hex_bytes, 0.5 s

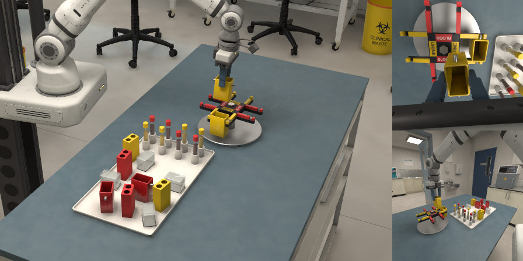R 120 884 1747, -6 100 2, -36 0 -93, 35. Base. Camera 1093, 2 53 85, 100 -3 0

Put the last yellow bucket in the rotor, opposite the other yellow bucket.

9862E18E58177B3955FF6800800800
